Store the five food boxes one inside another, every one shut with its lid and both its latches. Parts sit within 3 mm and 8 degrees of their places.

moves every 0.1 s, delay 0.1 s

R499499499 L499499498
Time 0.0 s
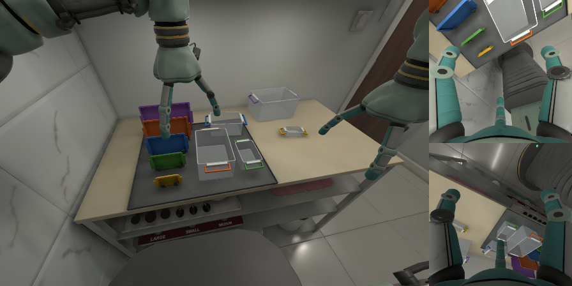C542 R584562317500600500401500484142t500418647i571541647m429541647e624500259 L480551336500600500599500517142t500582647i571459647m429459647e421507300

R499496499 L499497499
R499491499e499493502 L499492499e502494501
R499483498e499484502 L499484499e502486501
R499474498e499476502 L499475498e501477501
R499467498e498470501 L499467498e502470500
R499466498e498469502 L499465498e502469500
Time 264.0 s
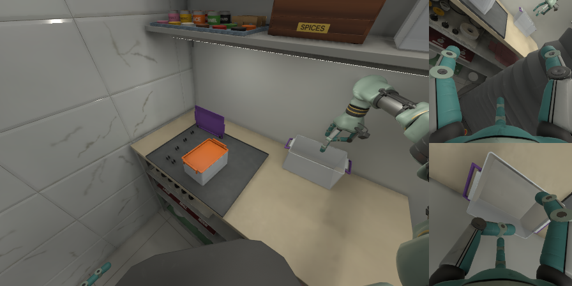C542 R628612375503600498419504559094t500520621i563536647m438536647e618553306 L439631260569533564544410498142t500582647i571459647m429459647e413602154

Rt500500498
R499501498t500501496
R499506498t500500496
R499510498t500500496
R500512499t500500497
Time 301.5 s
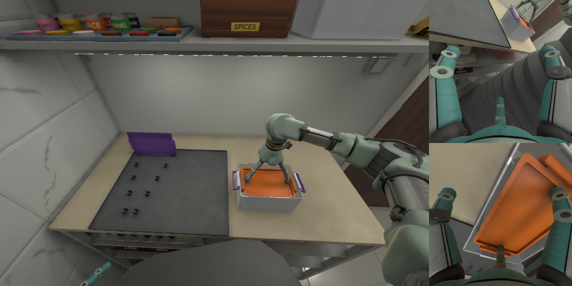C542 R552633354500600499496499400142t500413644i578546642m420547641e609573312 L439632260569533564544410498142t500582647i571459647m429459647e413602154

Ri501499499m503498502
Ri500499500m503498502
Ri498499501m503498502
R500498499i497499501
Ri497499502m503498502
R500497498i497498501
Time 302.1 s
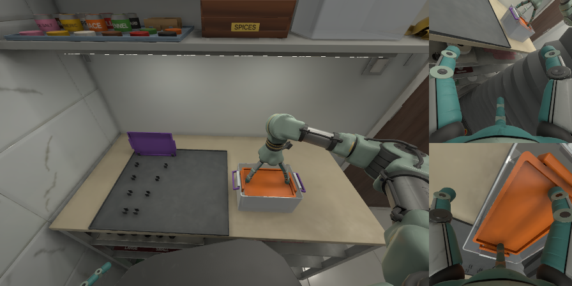C542 R552633354500600499496499400142t500413644i577545643m423545643e609573312 L439632260569532564544410498142t500582647i571459647m429459647e414603155

R500494498i498499501m503498501
R500488499i498499501
R500479500m501500500
R500467500i500500501m499501500
R500461500i501500500
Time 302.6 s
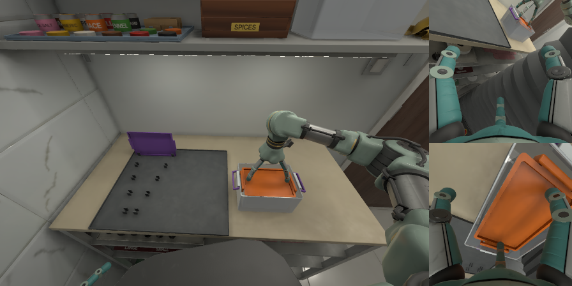C542 R552630354500600499496499400142t500413644i575543644m426543644e609571313 L439632260569532564544410498142t500582647i571459647m429459647e413602155

R500462499m499500500
R500469499
R500480499
hold
hold
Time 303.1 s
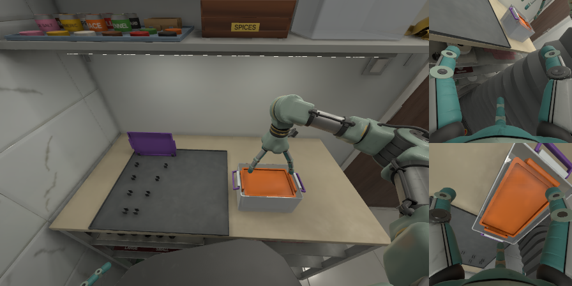C542 R552617354500600500496500400142t500413644i576543644m425543644e610563314 L439632260569532564544410498142t500582647i571459647m429459647e414602155

hold
hold
B501503504
B503509514
B506518528
B509528542
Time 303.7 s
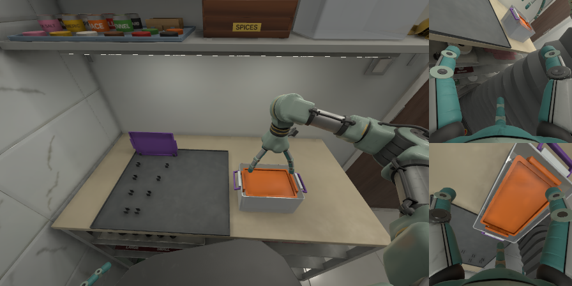C542 R552617354499600499496499400142t500413644i576543644m425543644e608563314 L438631260569533564544410498142t500582647i571459647m429459647e412603155

B512536554
R495498499 B514543564
B515548572
B515552577
B515553580
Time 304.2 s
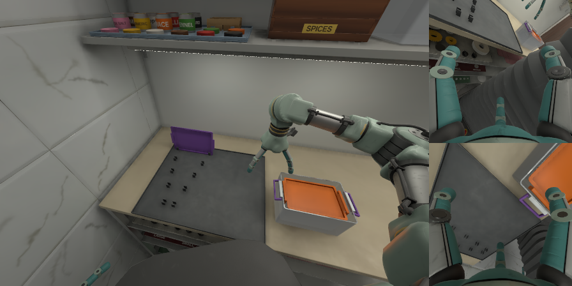C542 R552617354500600499496499400142t500413644i576543644m425543644e609563313 L438632260569533564544410498142t500582647i571459647m429459647e413603154

B515553580
B515551578
B514549573
B513544566
B512537556
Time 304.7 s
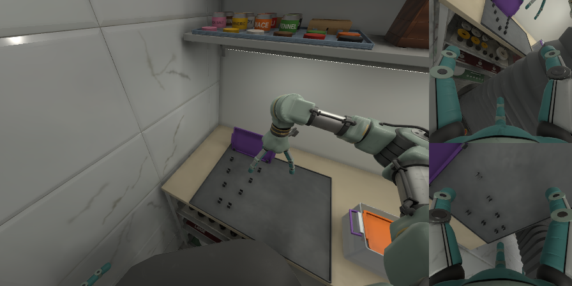C542 R553617353500600499496499400142t500413644i576543644m425543644e610563313 L439632260569532564544410498142t500582647i571459647m429459647e414602154

B510529544
B507520531
B504511517
hold
hold
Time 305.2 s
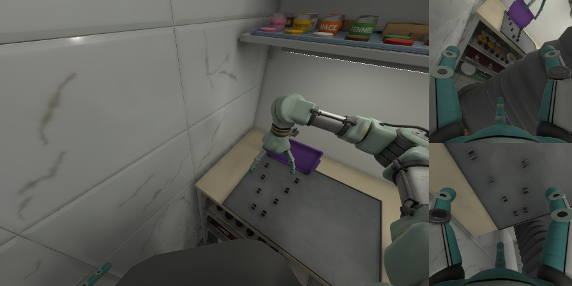C542 R554616353500600499496499400142t500413644i576543644m425543644e612563313 L440632260570532564544410498142t500582647i571459647m429459647e416602154

hold
hold
hold
hold
hold
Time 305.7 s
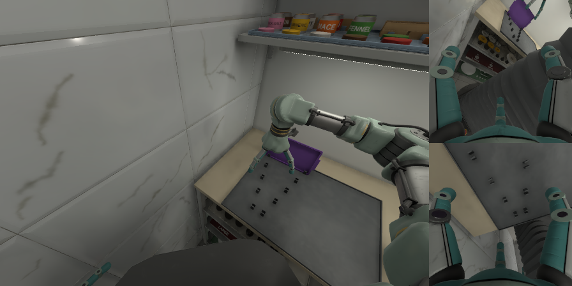C542 R552617354500600499496499400142t500413644i576543644m425543644e609563314 L439632260569533564544410498142t500582647i571459647m429459647e413603155

hold
hold
hold
hold
hold
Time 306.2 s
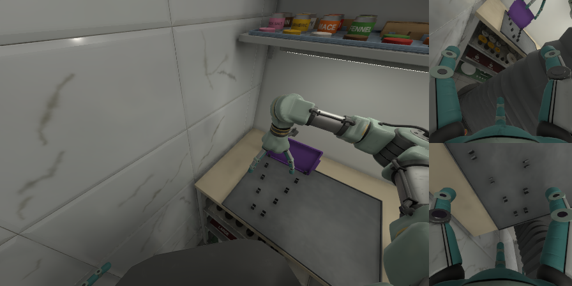C542 R553617354500600499496499400142t500413644i576543644m425543644e610563314 L439632260569532564544410498142t500582647i571459647m429459647e413602155

R502498501500507500500t500509503i491495503m509495503
R505497503500514500500t500513503i488493503m512493503
R509495506501526500500i491495502m509495502
R512494509501536499500i489494500m511494500
R515493511501544499500i490494500m510495500
R516492512501548499500t500506500i490495500m510495500
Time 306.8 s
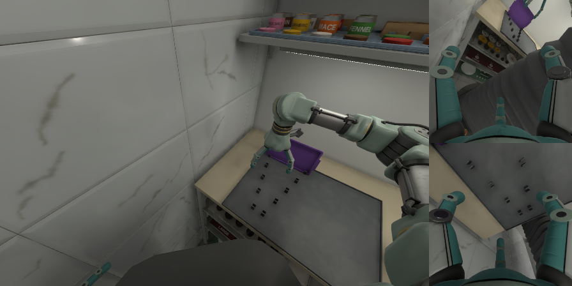C542 R555616356500600500474500403130t500426647i563536647m437536647e611561313 L439632260569532564544410498142t500582647i571459647m429459647e414602155

R517491512501550500500t500508500i490494500m510494500
R517492512501550500500t500509500i490494500m510494500
R518492512502550500500t500508500i490494500m510494500
R518493513502550500500t500509500i490494500m510494500
R518493514502550500500t500509500i490494500m510494500
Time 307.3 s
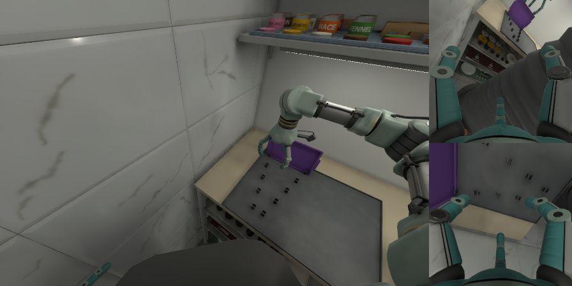C542 R561613361501600501420501441098t500437647i547527647m454527647e612556312 L439632260569532564544410498142t500582647i571459647m429459647e413602155

R518494514501551500500t500509500i490494500m510494500
R519495515501551500500t500509500i489494500m510494500
R520496515502551500500t500509500i489494500m511494500
R521497516502550500500t500511500i489494500m511494500
R521497516502550500500t500512500i490494500m510494500
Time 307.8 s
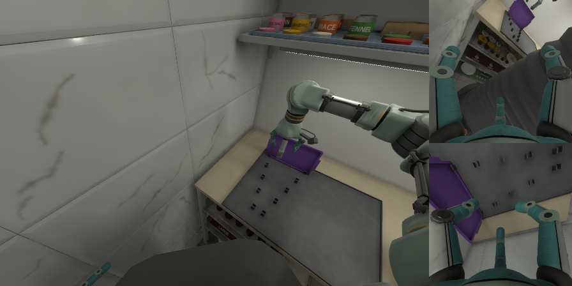C542 R568612366501600501400501499068t500450647i533519647m467519647e613552312 L439632260569532564544410498142t500582647i571459647m429459647e413602155

R521497516502550501500t500512500i495497500m505497500
R521497516503550501500t500513500i496498500m504498500
R521497516503551501500t500513500
R521497516502551501500t500508497i489494495m511493495
R521497516502551501500t500503500i499500500m501499500
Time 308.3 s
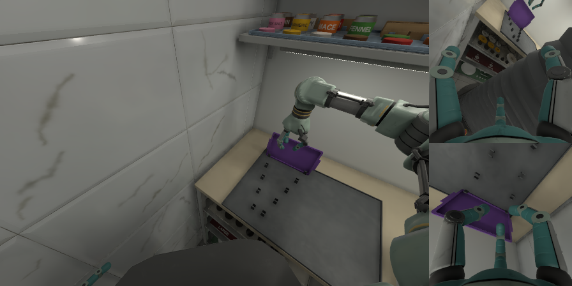C542 R577611374502600503427500568037t500471647i522513647m478513647e613550312 L439632260569532564544410498142t500582647i571459647m429459647e413602154

R521497516502550501500t500501501i502501501
R522497516503550501500t500501501
R521497516503550501500
R522497516503550501500m499501500
R521497516503550501500
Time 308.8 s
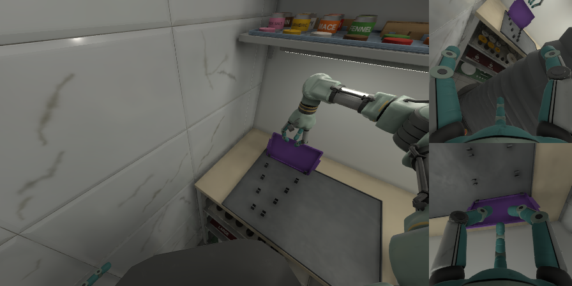C542 R586611380503600504487497599032t500476647i521512647m480512647e611548313 L439632260569533564544410498142t500582647i571459647m429459647e413602154

R520497515503549501500
R519497514503546501500
R516497512503538501500
R512497509502529501500
R507497505502518501500
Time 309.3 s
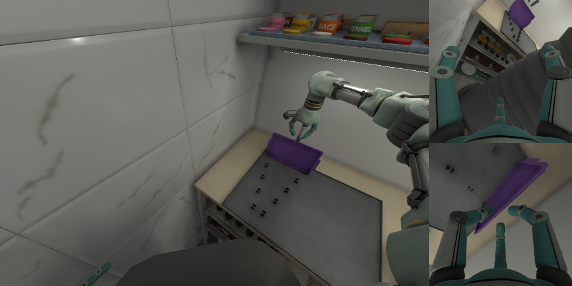C542 R594610387504600505549494587032t500476647i521512647m479512647e608547315 L439632260569533564544410498142t500582647i571459647m429459647e413602154

hold
hold
hold
hold
hold
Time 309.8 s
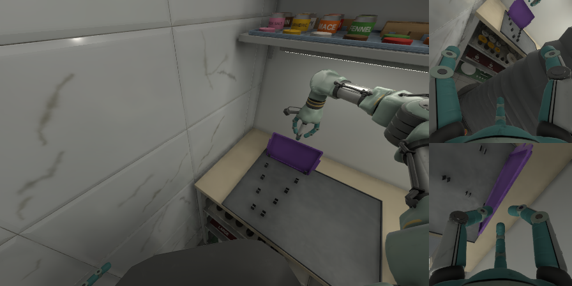C542 R596610388504600506563493578032t500476647i521512647m479512647e607546316 L439632260569533564544410498142t500582647i571459647m429459647e413602154

hold
R499499498
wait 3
R499506498
R499513498
R499521498
R499524499
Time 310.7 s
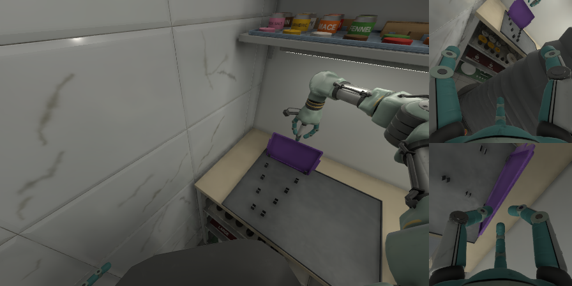C542 R595612388504600506562493578032t500476647i521512647m479512647e607547316 L439632260569532564544410498142t500582647i571459647m429459647e413602154

R499523499e497510503
R499520499500500500500e496508504
R500513499
hold
R499501499
